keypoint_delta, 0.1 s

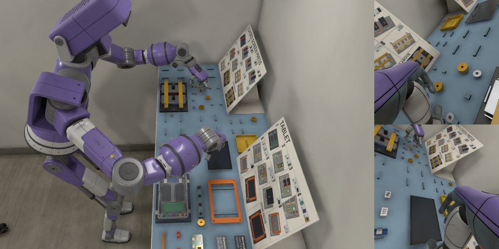R 104 989 763, 0 100 0, 49 0 87, 36, tips 15 11 112, 15 82 114, 6 43 74, -10 40 66. L 63 1067 1240, 0 100 0, -87 0 50, 14, tips 17 -26 106, 17 -67 108, 6 -44 74, -10 -40 66. Base. Camera 1112, 0 74 68, 100 0 0

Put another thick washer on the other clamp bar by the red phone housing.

R500500500t500500500i499500499m500500500r500500499 L497502504507500500493500496t500500500i499500500m500500500r500500500 B500500500
